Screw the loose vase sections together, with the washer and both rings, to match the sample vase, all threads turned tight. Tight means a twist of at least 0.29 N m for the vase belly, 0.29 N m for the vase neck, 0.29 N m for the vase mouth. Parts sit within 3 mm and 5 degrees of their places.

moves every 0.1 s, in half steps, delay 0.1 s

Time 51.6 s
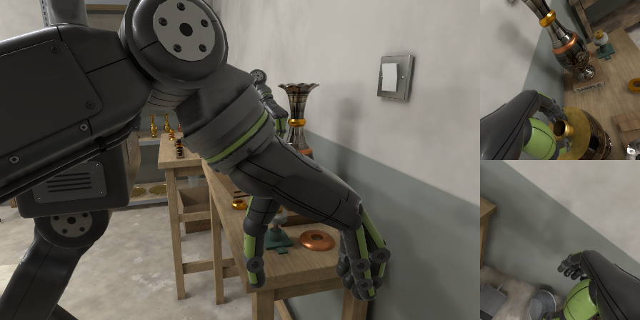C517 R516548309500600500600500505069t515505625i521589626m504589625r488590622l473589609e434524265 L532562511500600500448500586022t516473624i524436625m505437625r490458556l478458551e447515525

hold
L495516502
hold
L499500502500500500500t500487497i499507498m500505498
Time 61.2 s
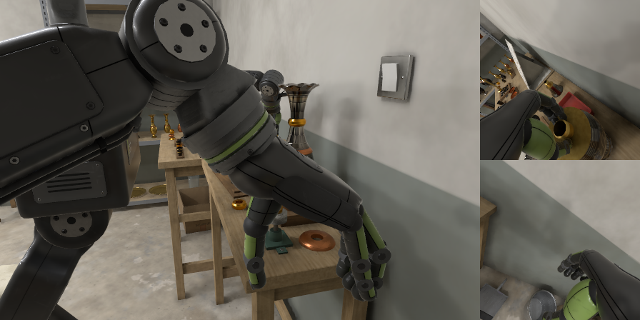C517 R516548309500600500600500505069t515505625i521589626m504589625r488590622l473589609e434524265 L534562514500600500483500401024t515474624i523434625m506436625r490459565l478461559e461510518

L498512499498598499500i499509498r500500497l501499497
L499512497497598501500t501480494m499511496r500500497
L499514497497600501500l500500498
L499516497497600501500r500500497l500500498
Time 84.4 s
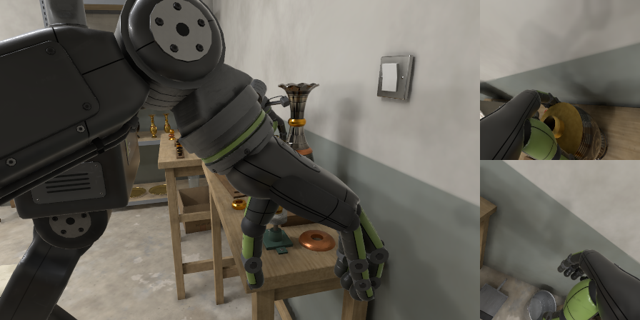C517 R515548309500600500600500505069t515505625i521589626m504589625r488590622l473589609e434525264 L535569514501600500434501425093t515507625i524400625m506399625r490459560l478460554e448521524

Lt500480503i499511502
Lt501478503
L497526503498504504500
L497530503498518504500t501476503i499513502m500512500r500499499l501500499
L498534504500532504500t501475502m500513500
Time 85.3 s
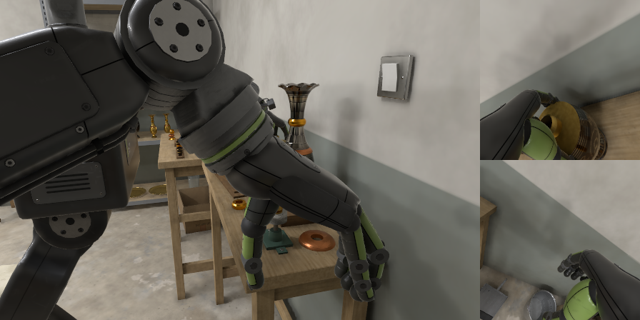C517 R515548308500600500600500505069t515505625i521589626m504589625r488590622l473589609e434525265 L535571514502600501413502451094t515508624i524399625m505398625r490458559l479460554e440522527

L498530505
Lt501466502i499518502m501518500r500499499
L498530505498504505500t501465502l500500499
L496534505498516505500t501463502i498519502m501519500r500499499
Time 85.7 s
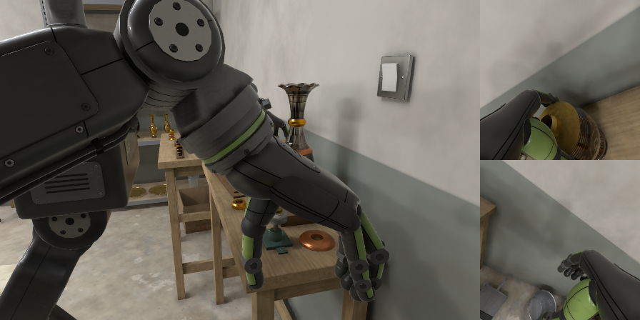C517 R515548308500600500600500505069t515505625i521589626m504589625r488590622l473589609e434525264 L535571514502600501410502456094t515508624i524399625m505398625r490458558l479459553e439522527

L493538501500532504500
L493540501500544504500t501461502i498520503m500520501r499500499
L494540504499548506500t501459501
L494540504499532506500
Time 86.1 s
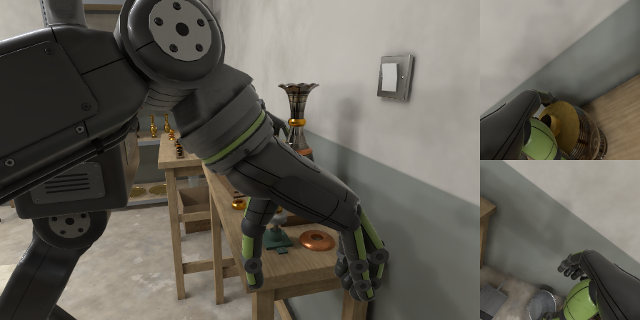C517 R515548308500600500600500505069t515505625i521589626m504589625r488590622l473589609e434525264 L535571514503600501403503475094t515508624i524399625m505398624r490457557l478459552e436522527

L496540505499514506500
hold
hold
L496540505499504506500
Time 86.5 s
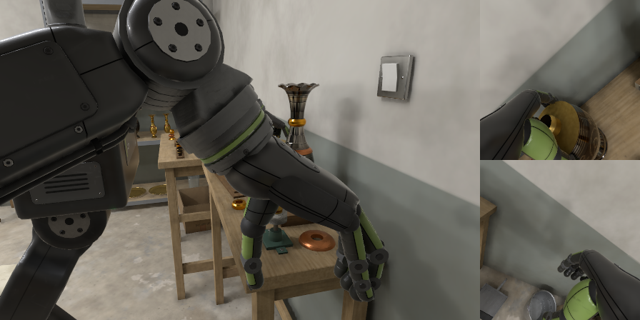C517 R515548308500600500600500505069t515505625i521589626m504589625r488590622l473589609e434525264 L535571514503600501401503489094t516507624i524398625m504398625r489457557l478459552e435522528

L494540504499516506500
L492542503499530506500
L492542503499532506500
L492542503499526506500
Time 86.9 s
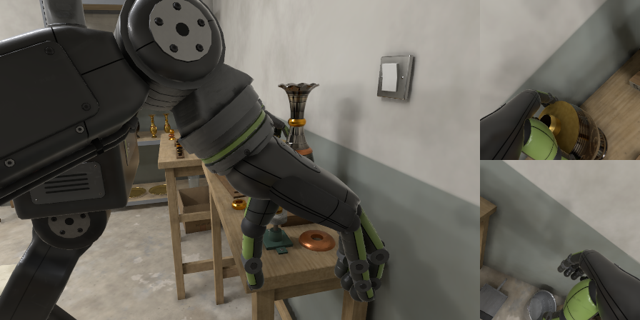C517 R516548308500600500600500505069t515505625i521589626m504589625r488590622l473589609e434525264 L535571514503600500400503500094t516507624i523398625m504398625r489457557l478459552e435522528

L494540504498516508500
hold
L493540501
L493540501501504507500
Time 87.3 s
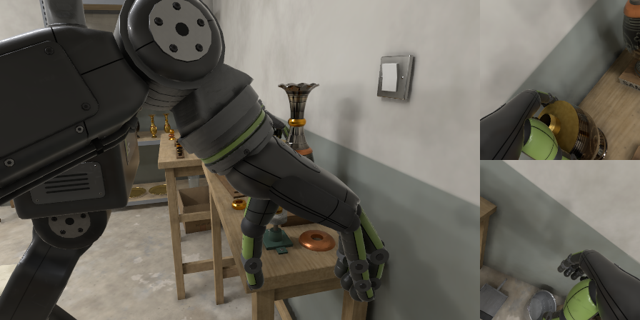C517 R515548308500600500600500505069t515505625i521589626m504589625r488590622l473589609e434525264 L535572514503600500401503510095t518507624i523398625m504397625r489457557l478459552e435523528

hold
hold
hold
L494542504500512509500
L494542504500518509500
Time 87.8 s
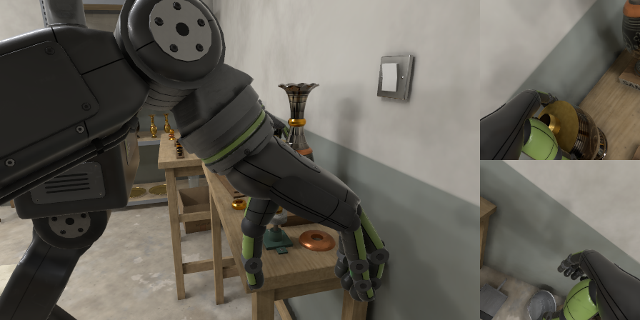C517 R515548308500600500600500505069t515505625i521589626m504589625r488590622l473589609e434525264 L534572514504600500401503511095t518507624i523398625m504397625r489457557l478459552e435523528

hold
hold
hold
Rt500499500i500501500
Rt500495500i499505500m500488498r500493499l500501500
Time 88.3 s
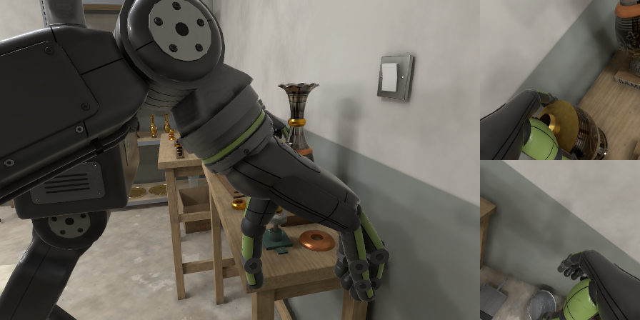C517 R515548308500600500600500505069t515505625i521589626m504589625r488590622l473589609e434525264 L534572514503600500401503517095t519507625i523398625m503397625r489457557l478459552e435523528

Rt500490500i496511500m501467482r500475491l502484502
Rt500486499i495514499m501459463r501456470l506458489
Rt500487498i495511498m502468458r502460453l507449464
Rm501486470r502476455l503468451
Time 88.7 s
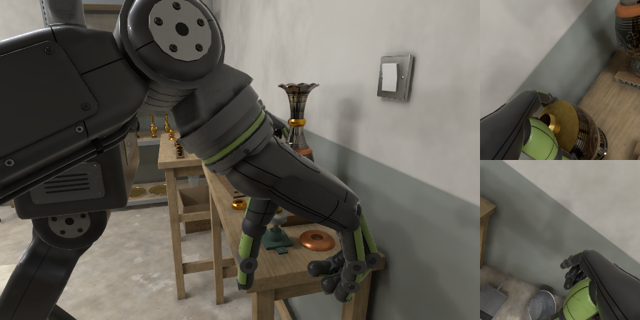C517 R515548308500600500600500505069t515493624i517603625m505551599r489554604l477558607e434525264 L534572514503600500401503517095t519507625i523398625m503397625r489457557l478459552e435523528

Rt500497499m501496487r501494474l500492462
Rm500499494r501499493l500502485
Rm500500496r500500498
R507504519500496500500t500515501i500489501r500500498l501500497 L494534504t498480503i500511502m501511501
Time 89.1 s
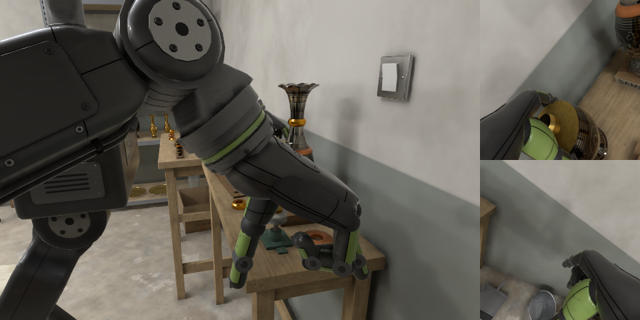C517 R515548308500600500600500505072t515488623i515606624m506543577r490540569l479539562e434525264 L534572514503600500401503517095t519507625i523398625m503397625r489457557l478459552e435523528

R514514542500490500500t500517499i500489502m500500498 L494516504501498507500t500499500i500501500m500500501
R523526565500482500500t500516497i500487501 L497508503499496506500t500502499i500498500m500498500
R526534582500476500500t500511491i500487491 L497506503t500504499m500497500
R525538590501474498500t501511485i500488489 Lt500504499i500499500m500498500
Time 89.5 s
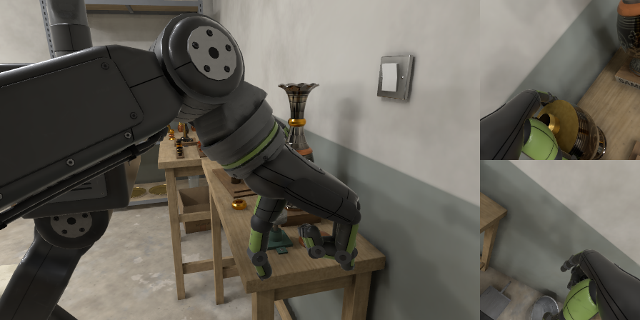C517 R519552318500600500599500515047t515506622i515592625m506543574r490540566l479539560e439523264 L534572514501600500401501515096t519509624i523393624m503395625r489457557l478459552e435523528

R524538592501474498500t501510486i501489483 L495498502501506503500i499500500
R524538592501472498500t501509491i501491489 L497488501
R524538592501472498500t500504496i501497493 L499472502500500500500
R525538590501474498500t500503499i500497498 L500450500500492500500
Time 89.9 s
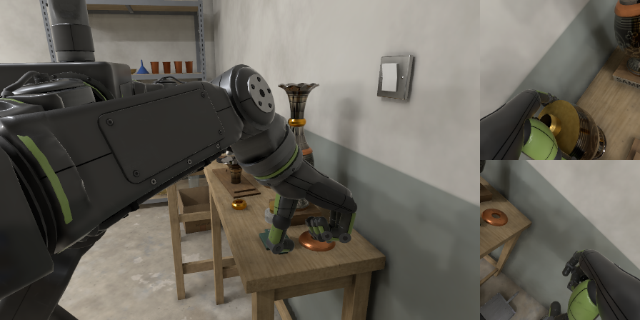C517 R525561338501600500594499535027t516518607i516576608m506543574r490540566l479539560e458518264 L534571514500600500401500517096t519512623i523392623m503393625r489457557l478459552e435522528

R525538590502474496500t500500499 L500424500500486500500t499500500i500501500m501500500r500500502l500500502
R525540590502474496500t500504499i501494499m500500498r500500498l500501499e598496540 L492416498500484500500t497500500i501501500m502500500r500502503l501502503
R525540589503474499500t500501500i500498500m501500500r500500499l500501500e595498548 L477426498500486500500m502501500r500501503l501502505e495482502
R525538589503472499500t500506499i501495498m500500498r500500498l500500499e590504552 L452448498502484501500t497500500m502501500r501503504e464486506
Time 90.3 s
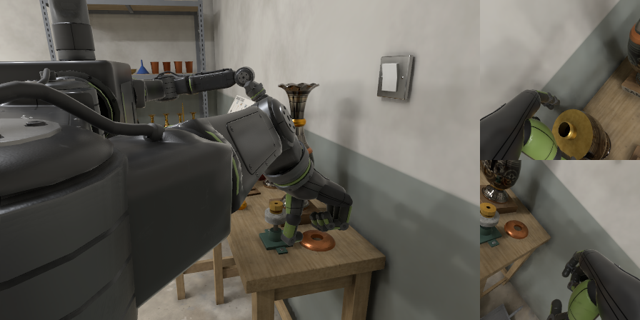C517 R531570358501600501585498552023t516520606i517573607m506543573r490541565l479539559e480517272 L533556514500600500400500507096t518513623i523393624m505393625r490458559l478460554e435519528

R527538589502472496500t500500501i500499500m500500501r500500501l500500501e584510561 L423470496502482501500i501501501r501502504l500500503e436490506
R525536590502474496500t501499501i500501501 L403478495500480500500l500500503
R525536590501474498500t500497501 L394488496499480502500r500500502l500500502
R527538589503474499500 L392490495499480502500r500500502l500500502
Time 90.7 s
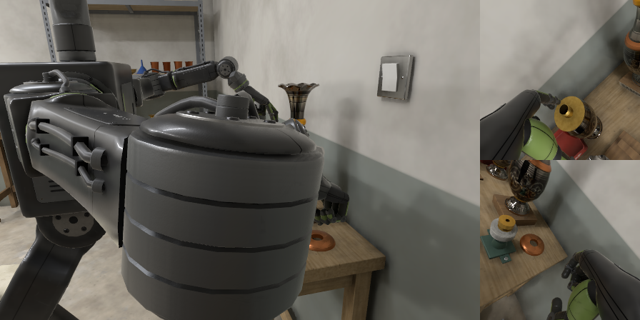C517 R537578378502600502573497568021t517522607i517572607m506543574r490540566l478539560e499519284 L517550514500600501400500493096t515512623i524394624m506394625r491461564l478461558e422517529

R528538588503474497500 L395494494500482504500
R528538588503474497500 L395494494500482504500r500499501
R528540588503474499500 L393492493498480504500r500499501
R527540580501476498500e542512581 L393492493499480502500e402508469
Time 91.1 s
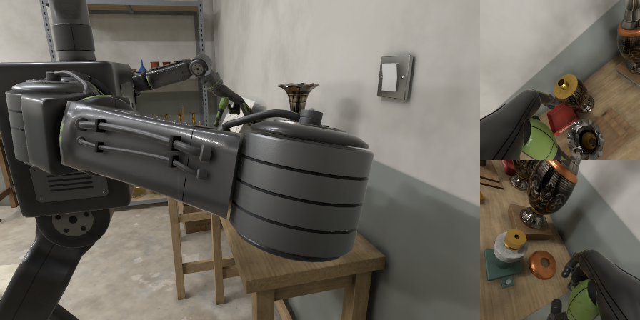C517 R543587398502600503558496582023t516520607i517573608m506543574r490541566l478539560e512523301 L494549513498600501402498479096t515512623i524394624m506394625r491460565l478461559e401516527

R523542570502478496500 L393492493499482502500e404512460
R518540548503484497500 L404494493499484502500e415516455
R509538519 L424492494499486502500
R504526502 L452494495499492502500
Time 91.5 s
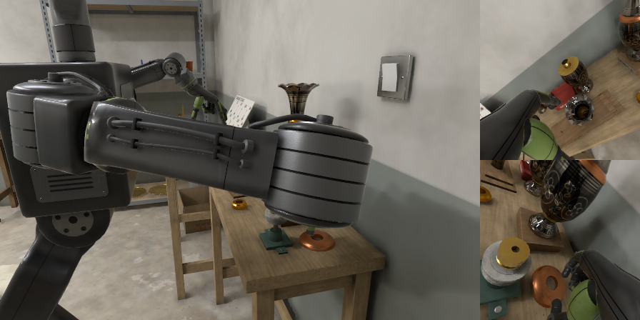C517 R547597411502600504545495589023t516520607i517573608m506543574r490541566l478539560e519527316 L473548513498600500406498466096t515512623i524394624m506394625r491460566l478461560e380519518

L477496496499496502500
R502502496
R501500498500500500500
hold
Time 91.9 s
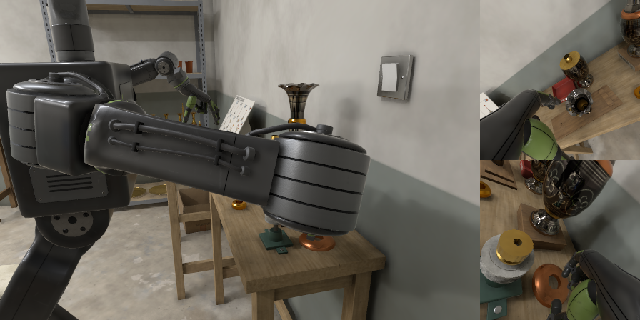C517 R548599411502600505546495589023t516520607i517573608m506543574r490541566l478539560e519529317 L469547512497600500407497463096t515512623i524394624m506394625r491460566l478461560e374520514

hold
hold
R500496496
R501498494 L500496496
L500496496
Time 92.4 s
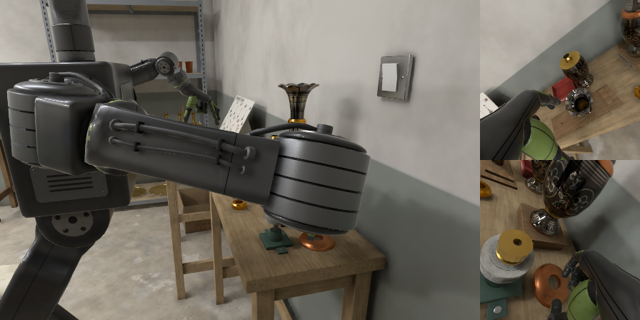C517 R548599411502600505545495589023t516520607i517573608m506543574r490541566l478539560e519529317 L469547512497600500407497463096t515512623i524394624m506394625r491460566l478461560e375520514

hold
hold
R494508493 L497498497
R491520487
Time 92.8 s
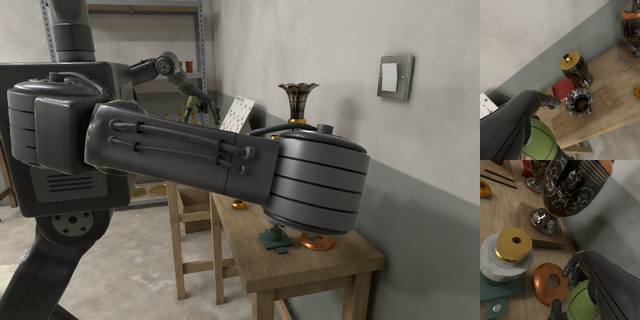C517 R548600411502600505546495589023t516520607i517573608m506543574r490541566l478539560e519529317 L469547512497600500407497463096t515512623i524394624m506394625r491460566l478461560e375519515

R492528488
R494530493
R496530498
R498526499
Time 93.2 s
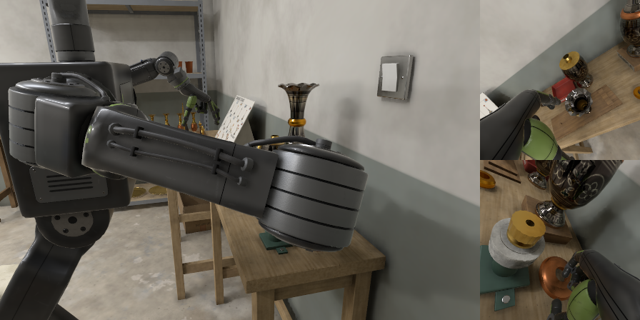C517 R547606409502600504546495589023t516520607i517573608m506543574r490541566l478539560e518532316 L469547512497600500407497463096t515512623i524394624m506394625r491460566l478461560e375519515

R499514497
hold
hold
hold
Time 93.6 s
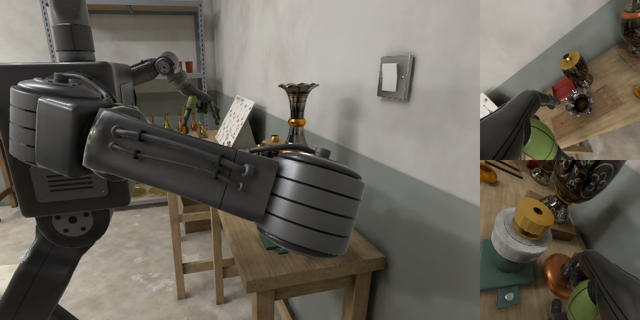C517 R547609409502600504546495589023t516520607i517573608m506543574r490541566l478539560e518534316 L469547512497600500407497463096t515512623i524394624m506394625r491460566l478461560e375519515

hold
hold
R500498500
hold
R500498500
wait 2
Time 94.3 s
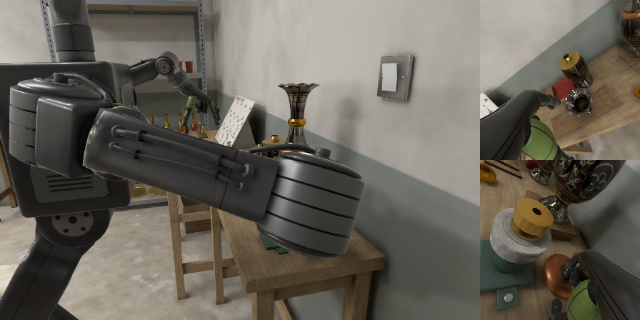C517 R547609409502600504546495589023t516520607i517573608m506543574r490541566l478539560e518534317 L469547512497600500407497463096t515512623i524394624m506394625r491460566l478461560e375519515

hold
R499500497
R499504497
R499508497
R498510499
R499498497
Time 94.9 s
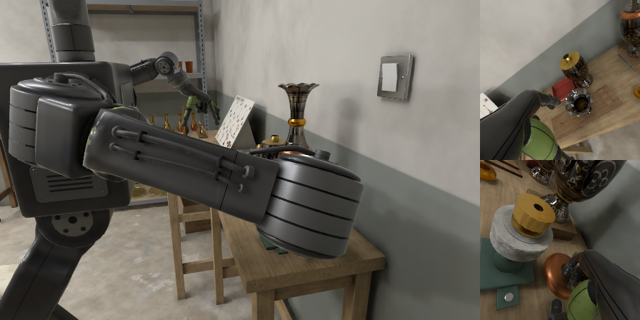C517 R547610409502600505546495589023t516520606i517573608m506543574r490541566l478539560e518535317 L469547512497600500407497463096t515512623i524394624m506394625r491460566l478461560e375519515

hold
hold
hold
hold
hold
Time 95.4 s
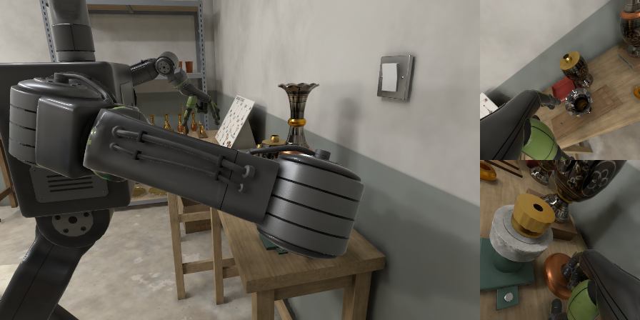C517 R547610409502600504546495589023t516520607i517573608m506543574r490541566l478539560e518535317 L469547512497600500407497463096t515512623i524394624m506394625r491460566l478461560e375519515

Rt501503500i500498500
R498500499t501512500i501488500
R498502499
Rt501510500i501489500
Rt500499499i500499498
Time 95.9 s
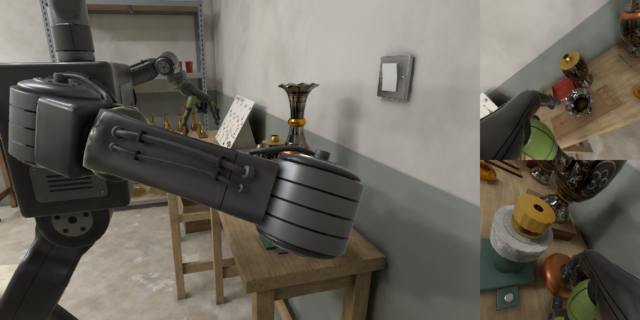C517 R547610409502600504546495589014t516526607i517567609m506543574r490541566l478539560e518535317 L469547512497600500407497463096t515512623i524394624m506394625r491460566l478461560e375519515

Ri501496497m500500498r500500498l501500498
Rt501500498m500500497r500500497
Rt501503499i501495498m500500497l501500497
Rm500500497r500500497
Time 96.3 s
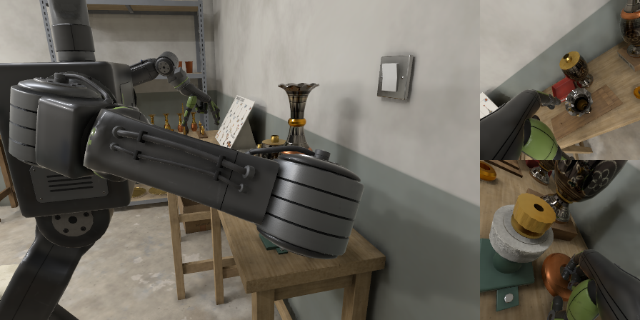C517 R547610410502600504546495589015t517525606i518566607m506544572r490541564l479539558e518535317 L469547512497600500407497463096t515512623i524394624m506394625r491460566l478461560e375519515

Rm500500497r500500497l500500498
Rm500500497l500500498
R499498497m500500497r500500497l500500498
R499492497
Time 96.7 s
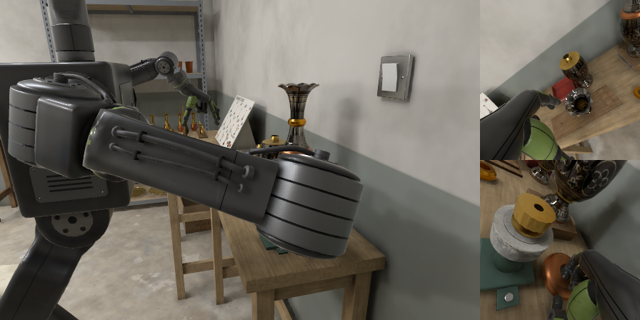C517 R547610409502600504546495589014t517526607i518566608m506544568r490540561l479539555e518535317 L469547512497600500407497463096t515512623i524394624m506394625r491460566l478461560e375519515

R499484497m500500497r500501497l500501498
R498464499501502498500
R498446499501504498500
R498426499500508500500
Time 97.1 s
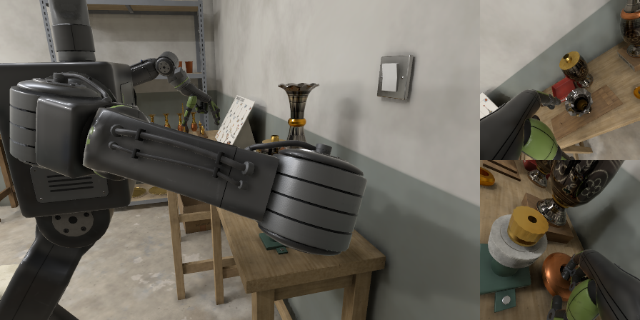C517 R547605409503600504546495588014t517526607i518566608m506544565r490541558l478540553e518533316 L469547512497600500407497463096t515512623i524394624m506394625r491460566l478461560e375519515

R500408500500514500500m500501499r500501499l500501499
R501396503500520500500
R498394504500520500500
R489396504500518500500
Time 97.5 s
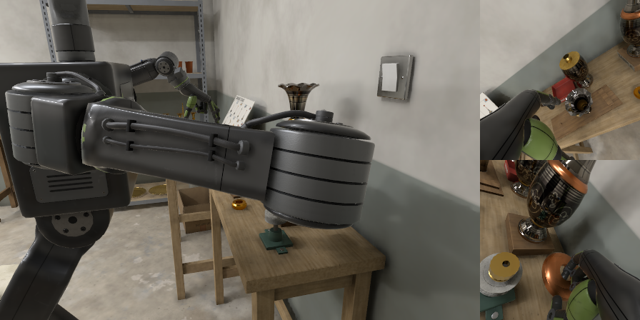C517 R547586410503600504556495582015t517526607i518566608m506544564r490542557l478541552e519525314 L469547512497600500407497463096t515512623i524394624m506394625r491460566l478461560e375519515

R480398506500516500500
R470400508500510500500
R458402510499506502500e500440509
R451408511
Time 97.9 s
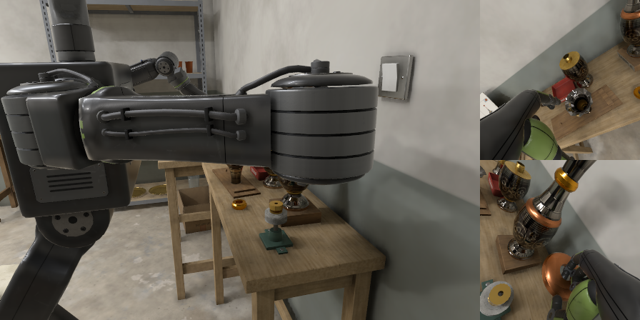C517 R542564412504600504564494576015t517526607i518566608m506545564r490542557l478541552e519515314 L469547512497600500407497463096t515512623i524394624m506394625r491460566l478461560e375519515

R447410511
R444412512
R441414513
R441414513
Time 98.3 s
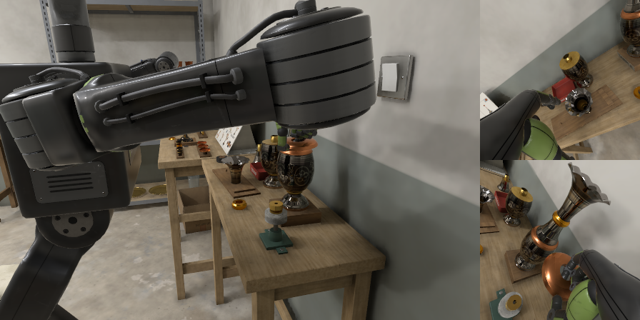C517 R531545415503600504565495576015t517526607i518566608m506545564r490542557l478541552e519503317 L469547512497600500407497463096t515512623i524394624m506394625r491460566l478461560e375520515

R445412514
R449410516500500500500
R450410517
R452410518500502500500
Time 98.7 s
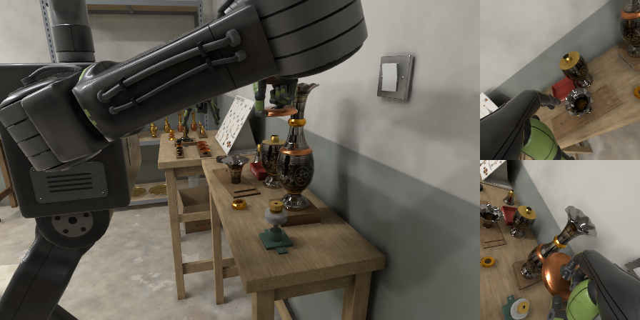C517 R520526419504600504565495576015t517526607i518566608m506545564r490542557l478541552e517492322 L469547512497600500407497463096t515512623i524394624m506394625r491460566l478461560e375520515

R454408519500504500500e479436537
R459420517e477442531
R467438514500502500500
R480464506
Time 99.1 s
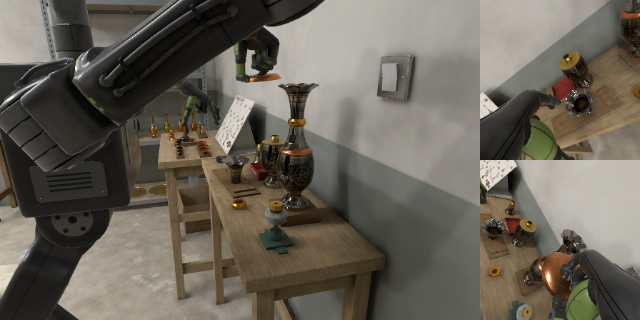C517 R510509423504600504566495575015t517526607i518566608m506545564r490542557l478541552e513479329 L469547512497600500407497463096t515512623i524394624m506394625r491460566l478461560e375519515

R493484501
hold
R502498496t500503497i500496499
hold
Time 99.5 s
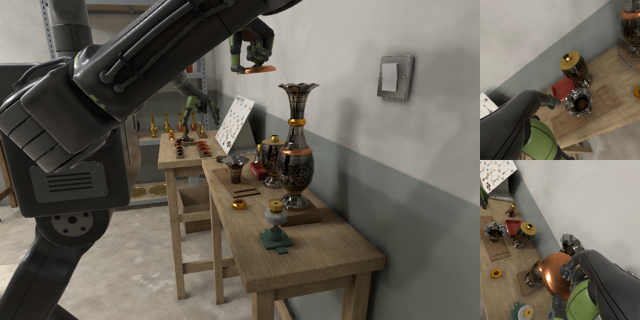C517 R509506424503600504567495574015t517526607i518566608m506545564r490542557l478541552e511476331 L469547512497600500407497463096t515512623i524394624m506394625r491460566l478461560e375520515

hold
B500501500
B500508500
B500520500
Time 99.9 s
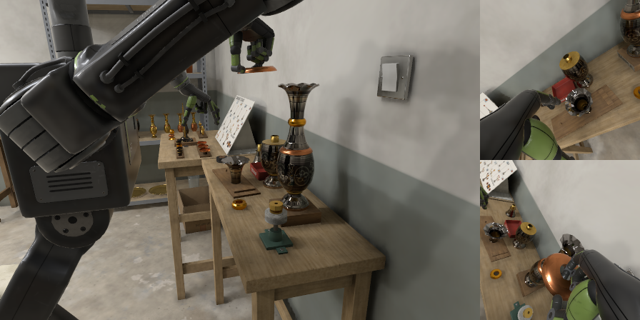C517 R509506424503600504567495574015t517526606i517567608m506545564r490542557l478541552e511476332 L468547512497600500407497463096t515512623i524394624m506394625r491460566l478461560e375520515

B500532500
B500541500
B500548500
B500550500
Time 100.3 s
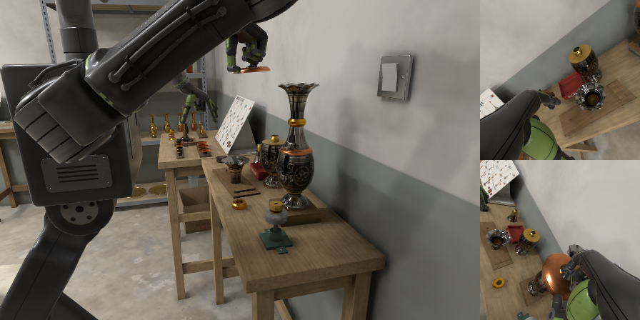C517 R506506438503600504567495574015t517526606i517567608m506545564r490542557l478541552e509476344 L465547526497600500407497463096t515512623i524394624m506394625r491460566l478461560e372520526

B500549500
B500544500
B500536500
B500525500
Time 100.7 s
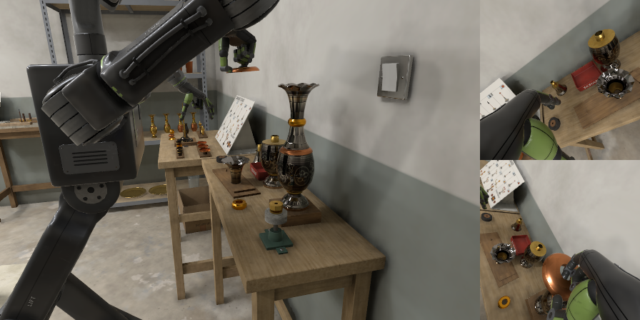C517 R501506459504600503567495574015t517526606i517567608m506545564r490542557l478541552e504476363 L460548547497600499407497463096t515512623i524394624m506394625r491460566l478461560e367520547

B500513500
hold
hold
hold
